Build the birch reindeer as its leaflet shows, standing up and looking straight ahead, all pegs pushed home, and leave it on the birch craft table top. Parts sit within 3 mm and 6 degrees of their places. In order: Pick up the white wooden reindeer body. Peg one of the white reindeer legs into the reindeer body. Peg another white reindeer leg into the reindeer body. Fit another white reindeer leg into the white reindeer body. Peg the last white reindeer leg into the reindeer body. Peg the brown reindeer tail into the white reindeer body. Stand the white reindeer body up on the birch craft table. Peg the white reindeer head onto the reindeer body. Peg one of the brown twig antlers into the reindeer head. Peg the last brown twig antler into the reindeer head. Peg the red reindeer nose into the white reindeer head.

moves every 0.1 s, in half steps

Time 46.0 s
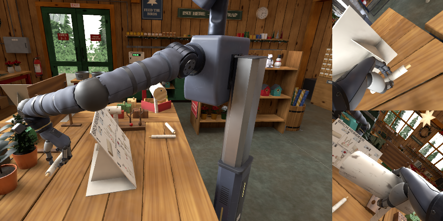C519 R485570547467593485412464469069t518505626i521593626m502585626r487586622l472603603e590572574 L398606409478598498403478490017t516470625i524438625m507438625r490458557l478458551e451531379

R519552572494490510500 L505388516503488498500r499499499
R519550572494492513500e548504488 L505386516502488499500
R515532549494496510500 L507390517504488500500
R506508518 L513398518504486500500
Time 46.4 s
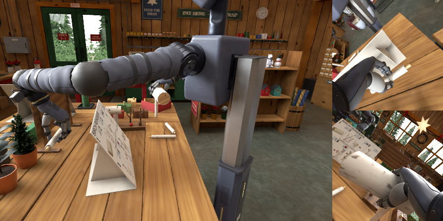C519 R488580561461590480417457466069t518505626i521593626m502585626r487586622l472603603e600572572 L399584412479598498404479482017t516470625i524438625m507438625r490458556l478458551e453521375

L524410521505482497500
R500496493501500497500 L536420525507480496500
R502496496 L549428532507480496500
L562438538509478495500
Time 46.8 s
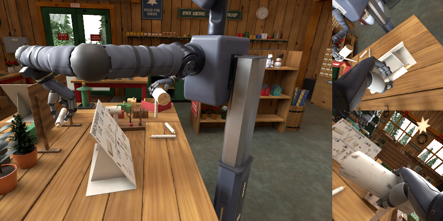C519 R488581561461590480417456465069t518505626i521593626m502585626r487586622l472603603e600572572 L405565418480598500407481468017t515470625i524438625m507438625r490458556l478458551e456509371

L575450544509474492500e540430474
L584460548511470491500e546434475
Rt501540496l499501499 L589472552513470490500e546438480
L590482554511470487500e542448485
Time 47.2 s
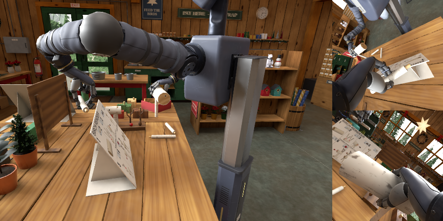C519 R488581562461590480417456465069t518505626i521593626m502585626r487586622l472603603e600572572 L425554430486599503416490446017t515470625i524438625m507438625r490458556l478458551e466494366

L587490558510470485500
L583498562508472482500
L577508568507474477500
L572518571506474475500
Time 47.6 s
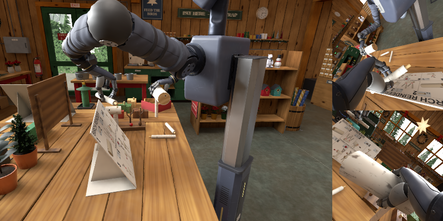C519 R488580561461590480417456465069t519505625i521593626m502585626r487586622l472603603e600572572 L441553442496600506427501431017t515470625i524438625m507438625r490458556l478458551e470489365

L569526573504474472500
L565534575502476468500
L562538577503476466500
L560542578503476466500i499503499m499507497r500499500
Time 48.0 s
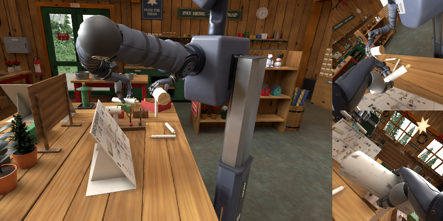C519 R488580561461590480417456465069t519505625i521593626m502585626r487586622l472603603e600572572 L459560461520597510446519418017t515470625i524438625m507438625r490458556l478458551e462499368

L560544578503476466500
L558546579502476464500
L557548580503474461500
L552552581503472459500
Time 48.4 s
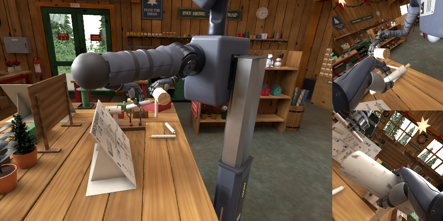C519 R488580561461590480417456465069t519505625i521593626m502585626r487586622l472603603e600572572 L472569479544588516470532410017t515470625i523438625m506439625r490457556l478458551e454520374

Rt499539496r501496500l500501500 L549556580502470457500
L547560579501468455500
Rl500502499 L541562578501466455500
Rm502485496r500494500l500503498 L538564577502466452500
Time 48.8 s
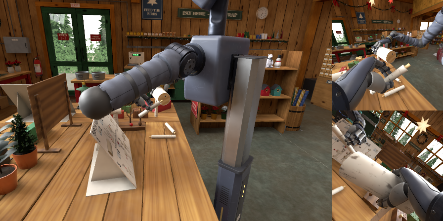C519 R488580561461590480417456465068t517506625i521593626m502585626r488586622l472604603e600572572 L482581497566568530503538407017t515470625i523438625m506439625r490457556l478458551e453543383

L533566571503466450500
L525568566501466451500
L518570562501464451500
L510568557501464451500
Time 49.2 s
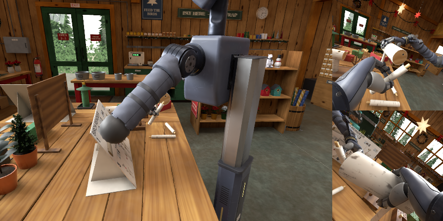C519 R488580561461590480417456465068t517506625i521593626m503585626r487586622l472605602e600572572 L488594513577539550540531414017t515470625i523438625m506439625r490457556l478458551e464567391

Rt502538496l499500500 L505568553501466451500e606596535
L502566550501466451500e618588539
L504560546500470456500e616572543
L512552544499474463500e596552545
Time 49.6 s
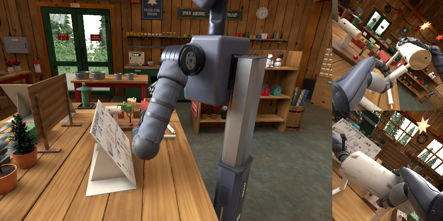C519 R488580561461590480417456465068t518506625i521593626m503585626r487586622l472604602e600572572 L488607525572510568568511427017t515470625i523438625m506439625r490457556l478458551e488586400

L521538543499482475500
L527526542499490487500
Rl501500500 L532518542499494494500
L535512540
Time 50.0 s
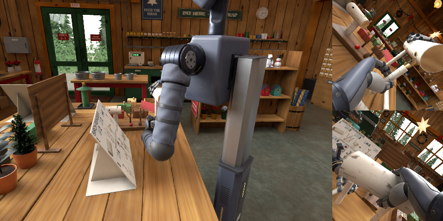C519 R488580561461590480417456465068t518506625i521593626m503585626r487586622l472604602e600572572 L493613535566501575575501434017t515470625i523438625m506439625r490457556l478458551e500592410

L524506525i500502500m500506498
L510502508
L502500499
hold
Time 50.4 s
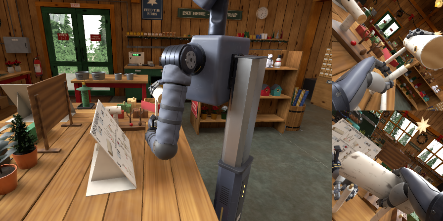C519 R488580562461590480417456465068t518506625i521593626m503585626r487586622l473605602e600572572 L496614538566501575575501434017t516470625i524437625m506439625r490457556l478458551e502593413

hold
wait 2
R500496500
hold
hold
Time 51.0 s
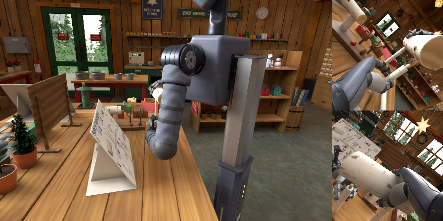C519 R488581562461590480417456466068t518506625i521593626m503585626r487586622l473605602e600572572 L496614538566501575575501434017t516470625i524437625m506439625r490457556l478458551e502593413

hold
R504516500493498500500 L502508499504500502500
R509538499487498498500 L502516499
R507538500 L502512499503500501500
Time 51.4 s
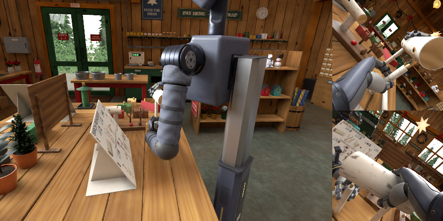C519 R488585561462589475417455467068t518506625i521593626m503585626r487586622l473605602e601574571 L496616538566501575575503434017t516470625i524437625m506439625r490457556l478458551e504593414

R503526501497500499500 L502504499501500502500
R502512499
R501500497
Rt502538496l499500500
